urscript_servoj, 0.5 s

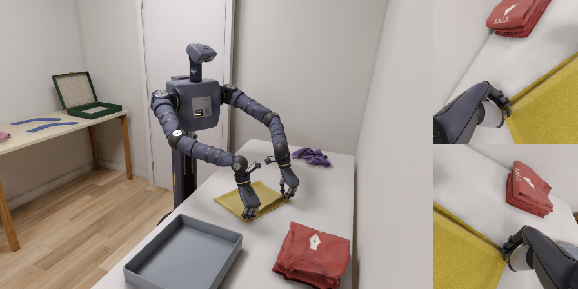R joints 69 13 -75 45 57 -62 30, 704 -122 35, -24 -2 -97, 97 7 -24, 0, tips 14 50 121, 20 54 125, 3 56 126, -13 49 122, -27 51 110. L joints 71 18 -83 57 57 -65 48, 679 120 34, -24 -1 -97, -97 -7 24, 0, tips 16 -45 122, 21 -57 126, 4 -56 125, -13 -50 122, -28 -51 109. Torso joints 706. Base. Camera 1460 -812 742, -77 53 -36, 56 83 2
servoj([1.2073, 0.2282, -1.3011, 0.7842, 0.9940, -1.0883, 0.5243]) # right
rq_move(255) # right
set_thumb([0.014, 0.050, 0.121]) # right
set_index([0.020, 0.054, 0.125]) # right
set_middle([0.003, 0.056, 0.126]) # right
set_ring([-0.013, 0.049, 0.122]) # right
set_little([-0.027, 0.051, 0.110]) # right
servoj([1.2352, 0.3115, -1.4468, 0.9893, 0.9882, -1.1291, 0.8371]) # left
rq_move(255) # left
set_thumb([0.016, -0.045, 0.122]) # left
set_index([0.021, -0.057, 0.126]) # left
set_middle([0.004, -0.056, 0.125]) # left
set_ring([-0.013, -0.050, 0.122]) # left
set_little([-0.028, -0.051, 0.109]) # left
set_torso([0.706])
set_base([0.000, 0.000, 0.0000])

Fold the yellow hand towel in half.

servoj([1.2071, 0.1813, -1.2932, 0.6835, 1.0027, -1.0553, 0.4745]) # right
set_thumb([0.017, 0.060, 0.116]) # right
set_index([0.020, 0.044, 0.120]) # right
set_middle([0.004, 0.050, 0.122]) # right
set_ring([-0.013, 0.053, 0.122]) # right
set_little([-0.028, 0.054, 0.110]) # right
servoj([1.2270, 0.2844, -1.4426, 0.9252, 0.9922, -1.1044, 0.8053]) # left
set_thumb([0.018, -0.059, 0.115]) # left
set_index([0.020, -0.044, 0.120]) # left
set_middle([0.004, -0.051, 0.122]) # left
set_ring([-0.013, -0.053, 0.122]) # left
set_little([-0.028, -0.055, 0.110]) # left
set_base([0.000, 0.000, -0.0001])
